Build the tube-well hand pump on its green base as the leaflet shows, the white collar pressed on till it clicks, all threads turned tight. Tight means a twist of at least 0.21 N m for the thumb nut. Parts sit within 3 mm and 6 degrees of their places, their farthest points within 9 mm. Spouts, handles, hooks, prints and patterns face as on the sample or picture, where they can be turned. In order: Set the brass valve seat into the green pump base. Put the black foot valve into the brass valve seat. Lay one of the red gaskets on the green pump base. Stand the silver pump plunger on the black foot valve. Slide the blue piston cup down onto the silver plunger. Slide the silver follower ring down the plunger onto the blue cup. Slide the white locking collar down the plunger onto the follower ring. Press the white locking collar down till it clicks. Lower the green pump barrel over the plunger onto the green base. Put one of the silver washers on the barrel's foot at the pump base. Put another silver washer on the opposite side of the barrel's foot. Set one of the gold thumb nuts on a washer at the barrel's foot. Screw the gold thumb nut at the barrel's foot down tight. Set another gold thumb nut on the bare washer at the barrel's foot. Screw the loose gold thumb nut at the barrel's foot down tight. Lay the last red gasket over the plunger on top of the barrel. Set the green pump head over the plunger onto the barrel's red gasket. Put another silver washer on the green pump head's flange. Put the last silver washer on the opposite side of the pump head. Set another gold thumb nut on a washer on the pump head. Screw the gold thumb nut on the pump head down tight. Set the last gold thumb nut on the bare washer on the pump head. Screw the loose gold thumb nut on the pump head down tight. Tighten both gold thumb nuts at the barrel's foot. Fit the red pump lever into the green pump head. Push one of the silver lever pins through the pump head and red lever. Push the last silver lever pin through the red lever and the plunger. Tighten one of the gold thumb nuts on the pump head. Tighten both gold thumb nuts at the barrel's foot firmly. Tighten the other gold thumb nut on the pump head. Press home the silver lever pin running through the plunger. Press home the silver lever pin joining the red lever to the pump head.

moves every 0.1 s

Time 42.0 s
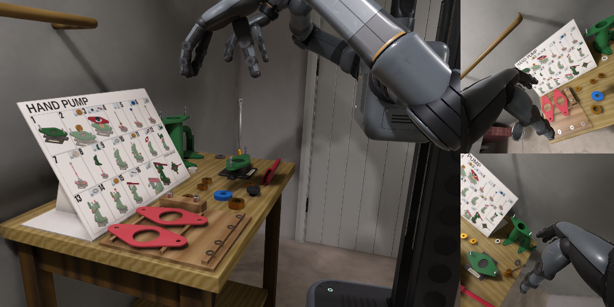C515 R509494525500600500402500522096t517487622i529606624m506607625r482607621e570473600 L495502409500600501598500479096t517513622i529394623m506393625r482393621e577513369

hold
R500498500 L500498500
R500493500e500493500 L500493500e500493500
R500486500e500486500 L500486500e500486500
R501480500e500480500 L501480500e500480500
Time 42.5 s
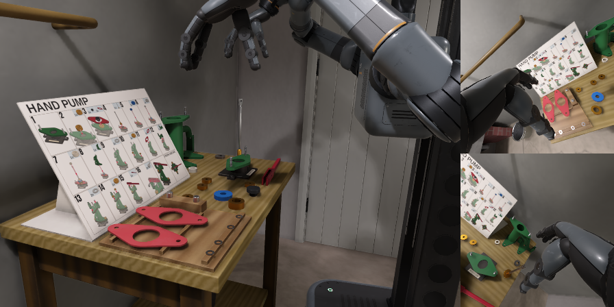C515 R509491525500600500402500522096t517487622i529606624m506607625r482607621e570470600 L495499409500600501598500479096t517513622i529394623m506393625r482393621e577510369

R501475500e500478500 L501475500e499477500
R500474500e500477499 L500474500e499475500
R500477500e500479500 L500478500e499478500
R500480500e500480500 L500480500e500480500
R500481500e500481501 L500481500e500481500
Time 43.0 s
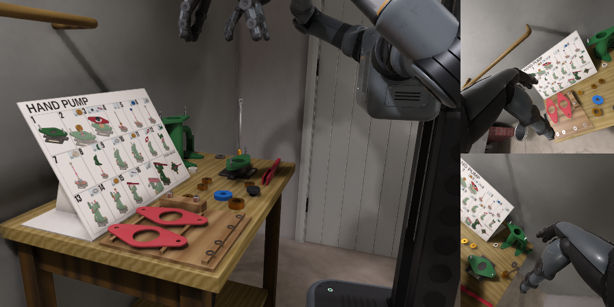C515 R509477524500600500402500522096t517487622i529606624m506607625r482607621e570458599 L495485409500600501598500479096t517513622i529394623m506393625r482393621e577498369

R500481501e500480501 L500480501e500480500
R500479501e500478500 L500478501e500478500
R500478500e500478500 L500478500e500478500
R500477500e500478500 L500478500e500479500
R501478500e500478500 L500478500e500478500
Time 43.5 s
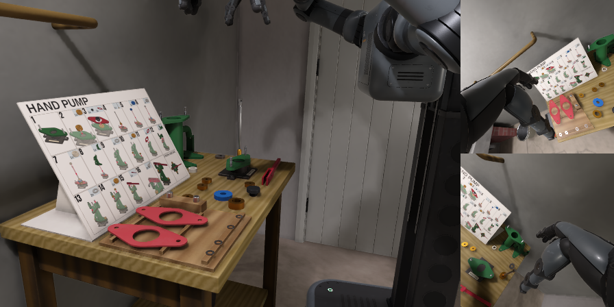C515 R509466525500600500402500522096t517487622i529606624m506607625r482607621e570447599 L495473409500600501598500479096t517513622i529394623m506393625r482393621e576486369

R501479500e500478500 L500478500e501478500
R500480500e500479500 L501480500e501480500
R500484500e500481501 L501485500e502484500
R500491500e500487501 L500491500e501490499
hold
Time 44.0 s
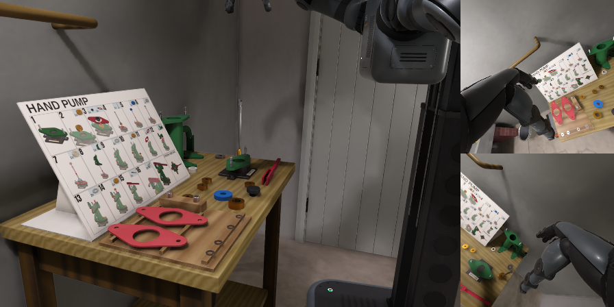C515 R509458525500600500402500522096t517487622i529606623m506607625r482607621e570436600 L495466409500600501598500479096t517513622i529394623m506393625r482393621e577477369

hold
hold
L500499500
hold
B499500496
B495500483
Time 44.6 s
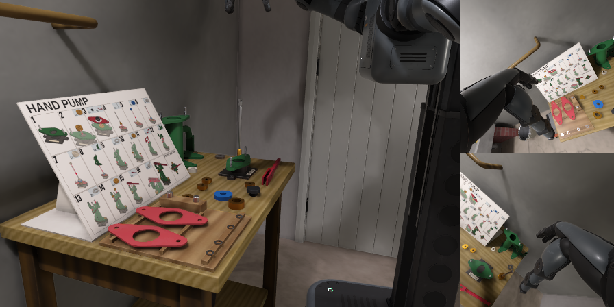C515 R509458525500600500403500522096t517487622i529606623m506607625r482607621e570436600 L495466409500600501598500479096t517513622i529394623m506393625r482393621e577477369

L500500501 B490500464
R502499502 B486501447
L502498503 B485501443
B487501451
L500499500 B491500468
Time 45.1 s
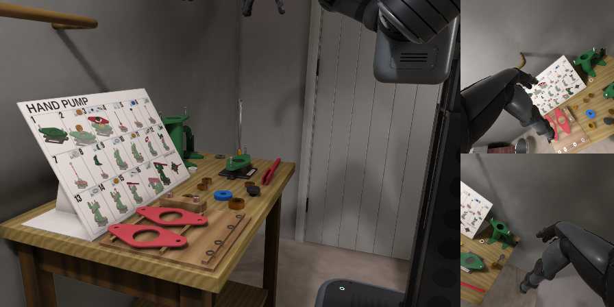C515 R522458541500600500407500537096t517487622i529606623m506607625r482607621e596436605 L490465428500600501593500464096t517513622i529394623m506393625r482393621e564477376

B497500488
R497500496 L498502496
hold
R499500500
hold
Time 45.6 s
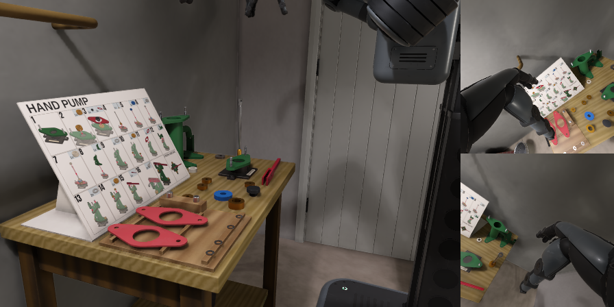C515 R524458543500600500408500540096t517487622i529606623m506607625r482607621e599436606 L489466432501600501592500461096t517513622i529394623m506393625r482393621e562477377

hold
hold
hold
hold
Lr500502501
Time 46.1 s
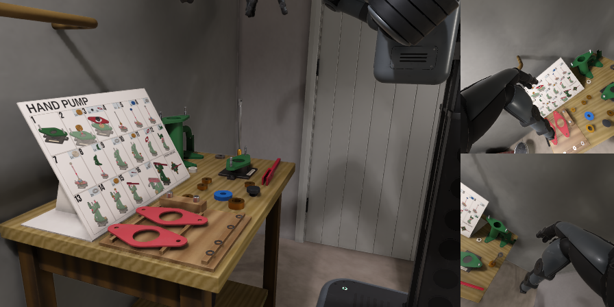C515 R525458543500600500408500540096t517487622i529606623m506607625r482607621e599436606 L489466432501600501592500461096t517513622i529394623m506393625r482393621e562477377

Lr502525501
Lr505554485
Lr505560459
Lr503541447
hold
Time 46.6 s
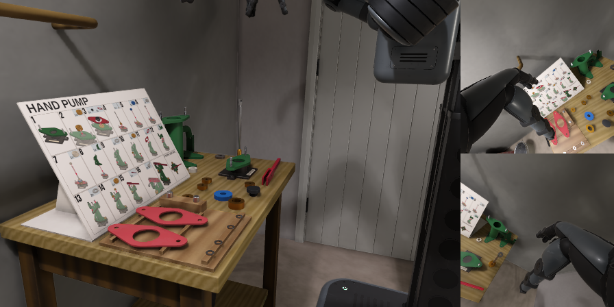C515 R525458543500600500408500540096t517487622i529606623m506607625r482607621e599436606 L489466432501600501592500461096t517513622i529394623m506393625r487458585e562477377

hold
Lr500500495
L500503499t500497501i500503501m500503500r500499498
L499518499500501500500t500492502i499508501m500509500
L499533500500503500500t500488502i499511501m500512500r500500499
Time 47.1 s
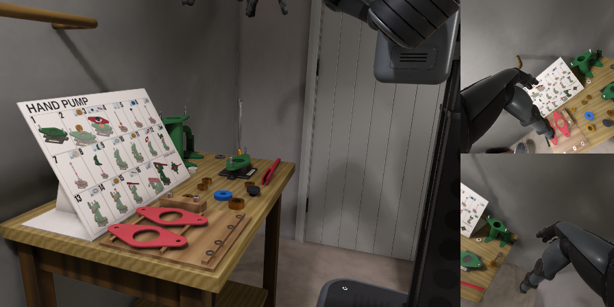C515 R525458543500600500408500540096t517487622i529606623m506607625r482607621e599436606 L489469432501600501592500460096t517510623i529398625m506396625r487460567e563479377

L498544500500503500500t500490501i499512500m500512500
R500500499 L498550499500503500500t500489500i499511500m500512500
L499552499t500490500i499512500m500512500
L500553500500501500500t500490500i499511500m500512500
L500552501t500490500i500505500m500505500e524519501
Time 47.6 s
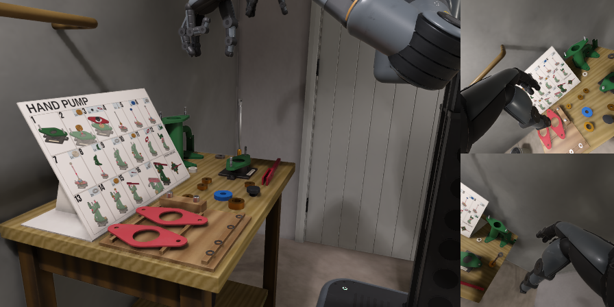C515 R525458543500600500408500540096t517487622i529606623m506607625r482607621e599436606 L488495432501600501590500456061t517493624i527417625m506416625r487460567e573494378

L501552501t500497500i500503500m500504500e524516501
L502552501500498500500t500498500
L503553500500497500500t500501500m500501500
L504552501500496500500t500490499i500505500m500505499r500500499
L505552502500495500500t500499500i500501500m500501500r500499500
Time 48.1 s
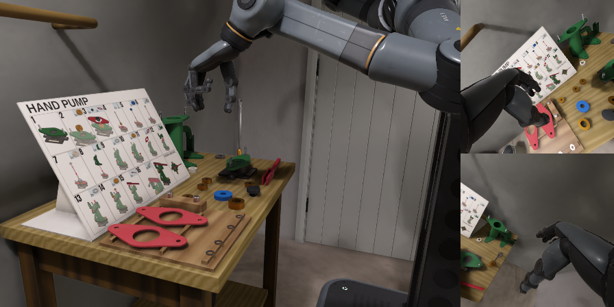C515 R525458543500600500408500540096t517487622i529606623m506607625r482607621e599436606 L489520432501600501591499459053t517489624i527419625m506419625r487460567e585503379

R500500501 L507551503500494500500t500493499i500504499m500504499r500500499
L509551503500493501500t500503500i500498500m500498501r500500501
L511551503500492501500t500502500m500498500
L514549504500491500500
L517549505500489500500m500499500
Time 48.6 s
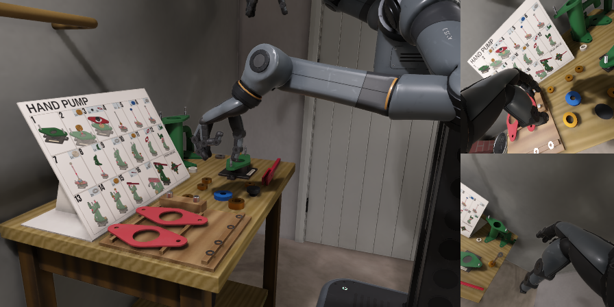C515 R525458543500600500408500540096t517487622i529606623m506607625r482607621e599436606 L495551434501600501596500473050t517486624i527420625m506420624r487460567e597511384

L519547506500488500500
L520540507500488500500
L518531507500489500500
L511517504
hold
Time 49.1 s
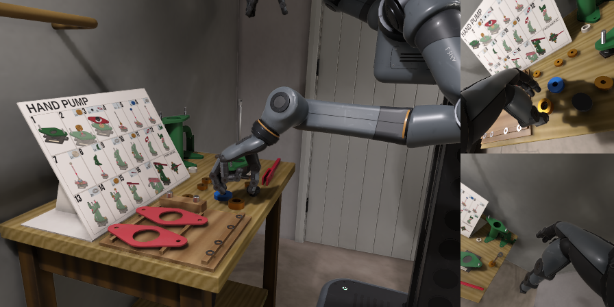C515 R525458544500600500408500540096t517487622i529606623m506607625r482607621e599436606 L504569437501600502600500491050t517486624i527420625m506420625r487460567e608520394

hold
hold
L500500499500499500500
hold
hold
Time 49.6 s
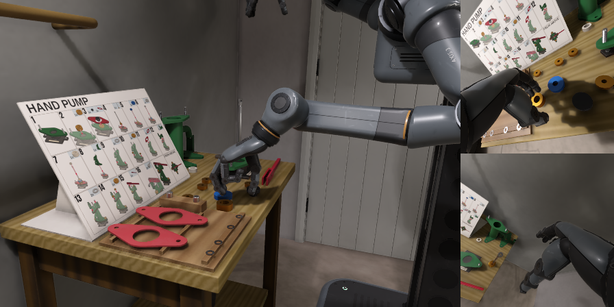C515 R525458543500600500408500540096t517487622i529606623m506607625r482607621e599436606 L504569437501600502600500492050t517486624i527420625m506420625r487460567e609520394

hold
L493498497
L486497494499499500500
L483498493
L484500492499500500500
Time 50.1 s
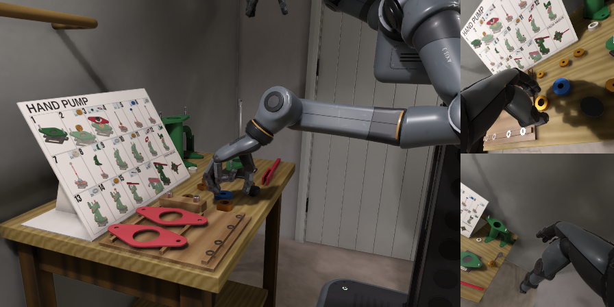C515 R525458543500600500408500540096t517487622i529606623m506607625r482607621e599436606 L499569435501600501600499493050t517486624i527420625m506420625r487460567e605521394

L490500495
L497500498
hold
hold
hold
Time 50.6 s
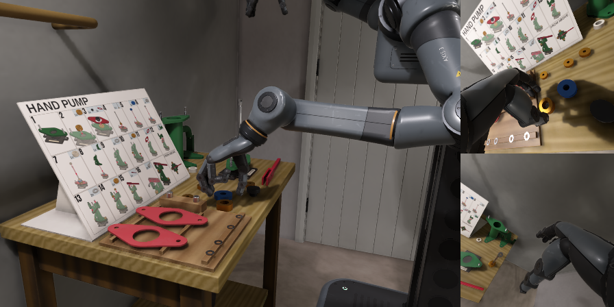C515 R525458543500600500408500540096t517487622i529606623m506607625r482607621e599436606 L497569433501600500600499493050t517486624i527420625m506420625r487460567e602521394

L500509501
L500517501500501500500
L500518500
L500514500
L501509500
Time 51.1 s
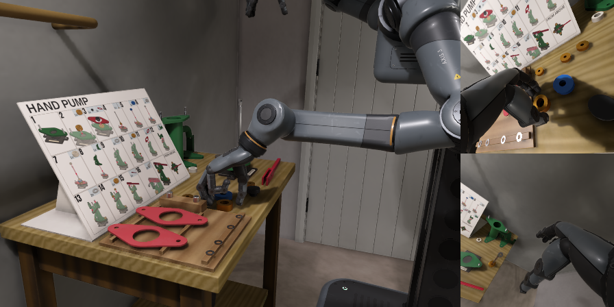C515 R525458543500600500408500540096t517487622i529606623m506607625r482607621e599436606 L497576434501600500600499492050t517486624i527420625m506420625r487460567e603522395

hold
hold
hold
L500501500
L500503500
L500504500
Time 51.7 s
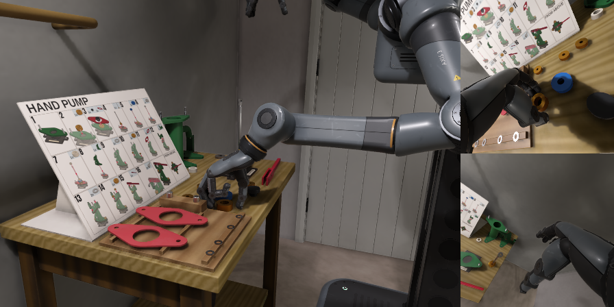C515 R525458543500600500408500540096t517487622i529606623m506607625r482607621e599436606 L497577434501600500600500492050t517486624i527420625m506420625r487460567e603522396

L500505500
L500500500
hold
hold
hold
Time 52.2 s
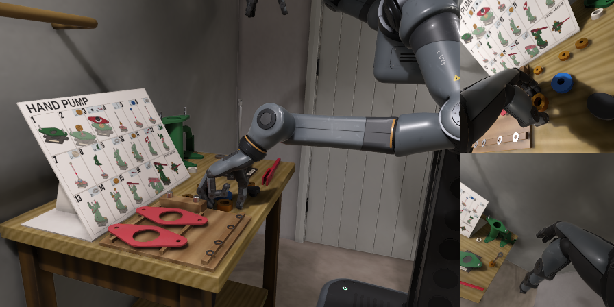C515 R525458543500600500408500540096t517487622i529606623m506607625r482607621e599436606 L497577434500600500600500492050t517487624i527420625m506420625r487460567e603523396

hold
hold
L500498500
L500497500
L500497500
hold
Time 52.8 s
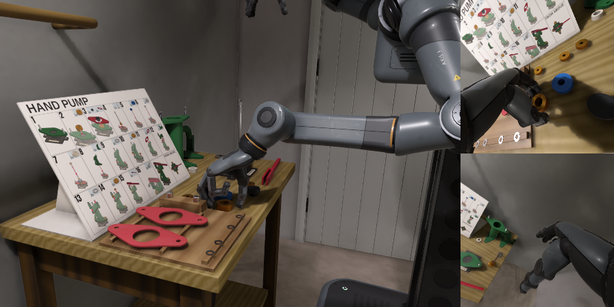C515 R525458543500600500408500540096t517487622i529606623m506607625r482607621e599436606 L497576434501600500600499492050t517487624i527420625m506420625r487460567e603522395

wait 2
Lt500495500i500505500m500505500
hold
Lt500495500i500505500m500505500
Lt500496500i499505500m500505500
Lt500496500i499506500m500505500
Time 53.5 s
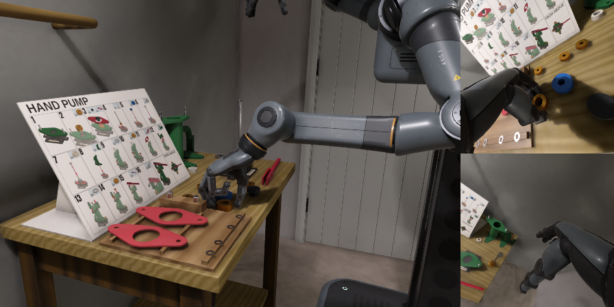C515 R525458543500600500408500540096t517487622i529606623m506607625r482607621e599436606 L497576434501600500600499492039t517481624i526426625m506426625r487460567e603522395

Lt500496500i499506500m500505500
Lt500496500i499506500m500505500
Lt500501500i500501500m500505500
Lt500499500i500502500m500501500
Lt500492499i500504499m500502499r500500499
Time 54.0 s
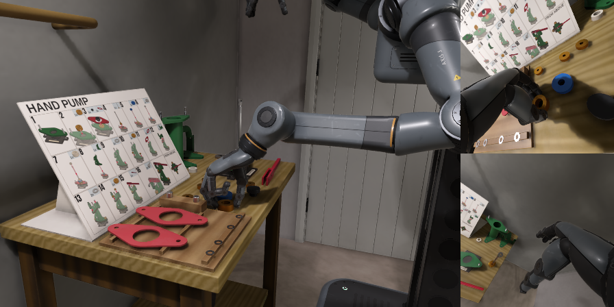C515 R525458543500600500408500540096t517487622i529606623m506607625r482607621e599436606 L497576434501600500600499492033t517480624i526430625m506432625r487460567e603522395

Lt501486497i499507498m500503498r500500497
Lm500504498
Lt502487497i499508498m500505498r500500497
Lr500500497
Lr500500497
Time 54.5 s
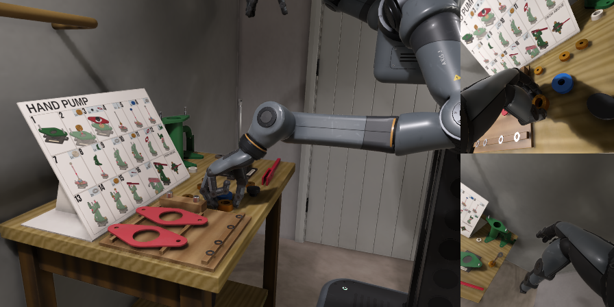C515 R525458543500600500408500540096t517487622i529606623m506607625r482607621e599436606 L497576434501600500600499492030t516478623i526431625m506432624r487460563e603522395

Lt502487498m500506499r500500497
Lr500500497
L498495502t502486497i499509498
L495486506r500499497
L489479517500502500500t502485497
